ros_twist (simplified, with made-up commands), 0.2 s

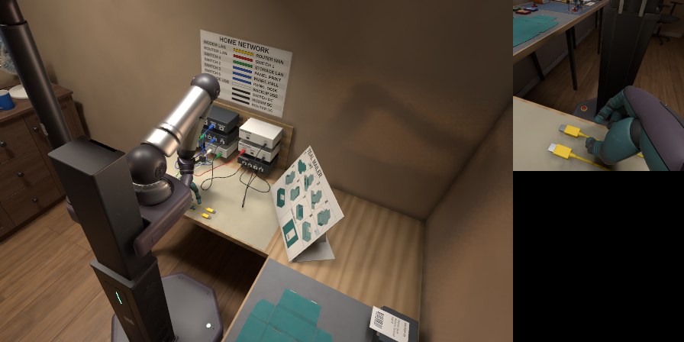R 291 8 53, 0 -53 -85, -100 0 0, 13, tips 15 27 124, 15 67 126, 7 44 75, -10 40 66, -22 39 59. Base. Camera -408 -537 997, 71 29 -64, 44 -89 9

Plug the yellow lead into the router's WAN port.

twist: {linear: {x: 0.000, y: 0.000, z: 0.000}, angular: {x: 0.00, y: 0.00, z: 0.00}}
gripper: {position: 0.013}
thumb: {thumb_x: 0.000, thumb_y: 0.000, thumb_z: 0.000}
index: {index_x: 0.000, index_y: 0.000, index_z: 0.000}
middle: {middle_x: 0.000, middle_y: 0.000, middle_z: 0.000}
ring: {ring_x: 0.000, ring_y: 0.000, ring_z: 0.000}
little: {little_x: 0.000, little_y: 0.000, little_z: 0.000}
cmd_vel: {linear: {x: 0.000, y: 0.000}, angular: {z: 0.00}}
